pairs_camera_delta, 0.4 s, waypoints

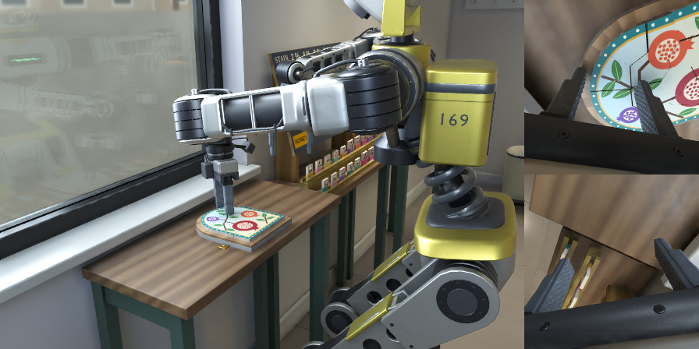R 79 -67 1347, 2 95 32, -99 6 -10, 90. L -91 77 1203, 7 97 23, 40 19 -90, 55. Base. Camera 488, -3 -95 -32

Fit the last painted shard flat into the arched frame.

R: position x=+0 y=+0 z=+0 | L: position x=+0 y=-3 z=-1 grip=-6
